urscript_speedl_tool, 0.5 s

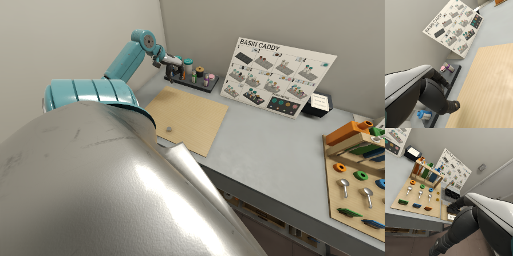R 547 276 -173, 0 100 0, 83 0 56, 96, tips 15 -12 123, 21 106 124, 4 106 125. L -83 399 579, 0 100 1, -82 1 -57, 21, tips 15 -22 124, 15 -72 125, 6 -43 74. Base. Camera 537, 0 82 57, 100 0 0

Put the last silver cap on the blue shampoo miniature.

speedl(in_tool([0.000, 0.000, 0.000, 0.00, 0.00, 0.00]), a=5) # right
rq_move(0) # right
set_thumb([0.000, 0.000, 0.000]) # right
set_index([0.000, 0.000, 0.000]) # right
set_middle([0.000, 0.000, 0.000]) # right
speedl(in_tool([0.170, 0.145, 0.043, 0.00, -0.01, 0.66]), a=5) # left
rq_move(201) # left
set_thumb([0.000, 0.000, 0.000]) # left
set_index([0.000, 0.000, 0.000]) # left
set_middle([0.000, 0.000, 0.000]) # left
set_base([0.000, 0.000, 0.000])
